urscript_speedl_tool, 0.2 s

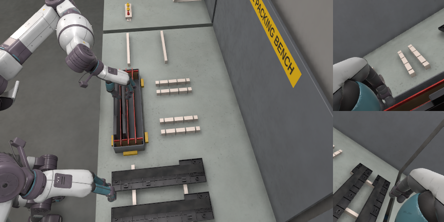R -226 747 235, 0 100 0, 99 0 11, 119, tips 21 -14 152, 30 130 154, 6 130 155. L -188 918 723, 5 100 -2, -98 5 -17, 20, tips 22 -38 153, 30 -78 154, 5 -79 154. Base. Camera 1048, 0 82 57, 100 0 0

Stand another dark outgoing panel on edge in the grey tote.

speedl(in_tool([0.000, 0.000, 0.000, 0.00, 0.00, 0.00]), a=5) # right
rq_move(0) # right
set_thumb([0.000, 0.000, 0.000]) # right
set_index([0.000, 0.000, 0.000]) # right
set_middle([0.000, 0.000, 0.000]) # right
speedl(in_tool([0.006, -0.002, -0.016, -0.02, 0.00, -0.02]), a=5) # left
rq_move(207) # left
set_thumb([0.001, 0.013, 0.000]) # left
set_index([0.000, -0.012, 0.000]) # left
set_middle([0.000, -0.007, 0.000]) # left
set_base([0.000, 0.000, 0.00])
